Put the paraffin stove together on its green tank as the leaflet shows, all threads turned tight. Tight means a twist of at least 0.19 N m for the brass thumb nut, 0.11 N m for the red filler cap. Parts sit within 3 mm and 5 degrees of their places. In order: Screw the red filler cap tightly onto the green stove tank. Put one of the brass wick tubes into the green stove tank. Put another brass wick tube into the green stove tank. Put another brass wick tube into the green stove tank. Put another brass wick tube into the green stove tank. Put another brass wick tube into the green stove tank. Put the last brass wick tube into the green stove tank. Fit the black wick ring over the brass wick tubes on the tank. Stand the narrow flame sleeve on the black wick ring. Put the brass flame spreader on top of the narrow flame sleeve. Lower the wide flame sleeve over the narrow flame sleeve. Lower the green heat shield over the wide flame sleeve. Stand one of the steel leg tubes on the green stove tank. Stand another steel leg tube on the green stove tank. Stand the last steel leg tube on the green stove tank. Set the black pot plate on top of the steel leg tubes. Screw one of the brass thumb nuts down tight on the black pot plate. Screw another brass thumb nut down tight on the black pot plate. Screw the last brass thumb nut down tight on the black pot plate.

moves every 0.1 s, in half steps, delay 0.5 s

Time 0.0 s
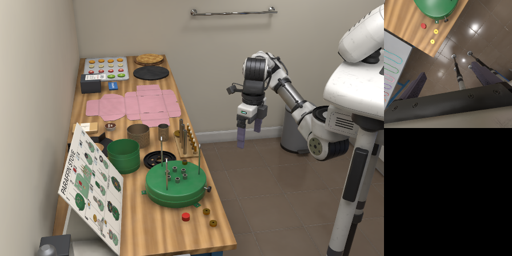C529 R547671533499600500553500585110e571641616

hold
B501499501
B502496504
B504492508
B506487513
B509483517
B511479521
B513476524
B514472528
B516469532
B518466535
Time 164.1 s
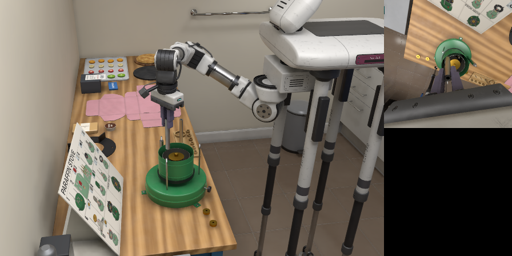C529 R481673554500600500425500566015e498640639

R500516500
R500532500500498500500
R500538500
R500532502
R500524502
R500516500
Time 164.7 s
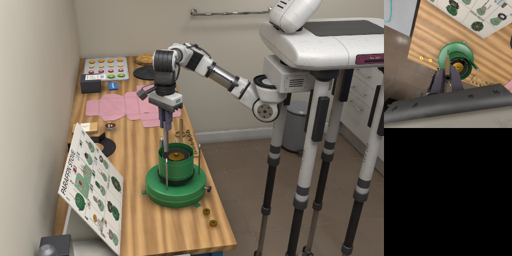C529 R481672551499600499424500565015e498640638

R500510500
hold
R500500500
hold
hold
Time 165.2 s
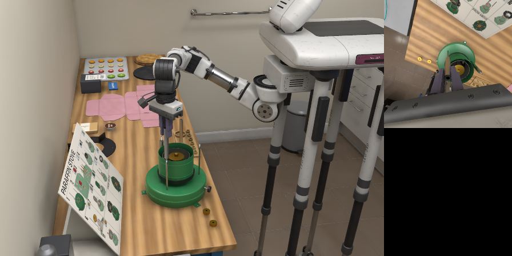C529 R481680551499600499423500564015e496643639

R500506500
R500514500
R498522500e500502504
R500520500
R500512500
hold
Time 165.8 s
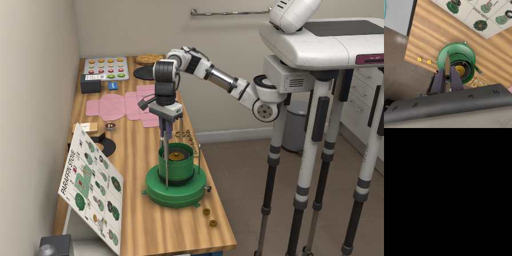C529 R481681551499600499423500564015e496644639

hold
hold
R500520500
R500544500
R500564500
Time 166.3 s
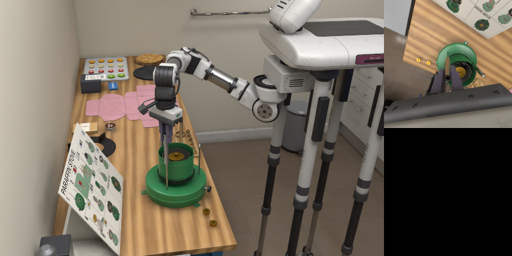C529 R481685551499600499423500564015e496645640

R500572500
R500576500
R500576500
R500570500
R500562500
R500546500
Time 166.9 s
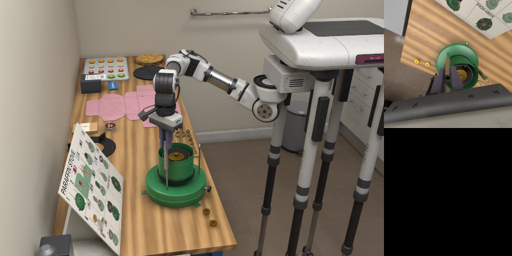C529 R480692551499600499423500564015e495648641

R500530500
R500512500
R500504500
hold
hold
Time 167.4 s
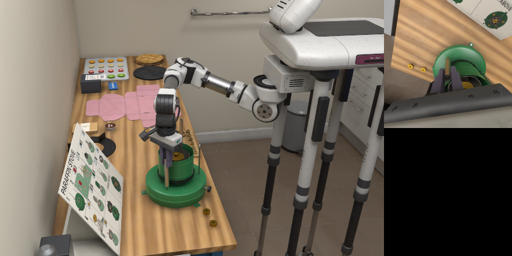C529 R480710551500600499423500564015e492656642

R500502500500500500513
hold
hold
hold
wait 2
R500488500
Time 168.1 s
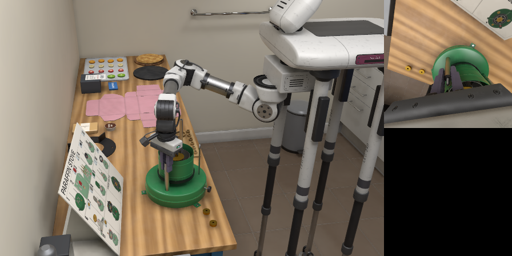C529 R481714551499600499423500564015e492658642

R500466500
R500442502
R501424506500502500500
R502430522502504500500
R503450548500510500500
R507478578500514500500
